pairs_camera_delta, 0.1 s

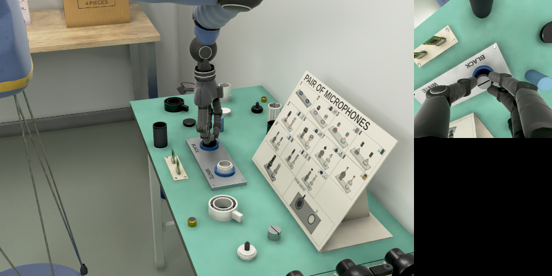R 6 -12 1522, 6 89 46, 29 -45 84, 21, tips 0 -23 177, 15 21 178, -15 20 178. Base. Camera 1576, 0 -88 -48

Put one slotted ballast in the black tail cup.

position x=+0 y=+0 z=+0 grip=-14 thumb thumb_x=+0 thumb_y=+2 thumb_z=-1 index index_x=+0 index_y=-3 index_z=-1 middle middle_x=+0 middle_y=-1 middle_z=-1
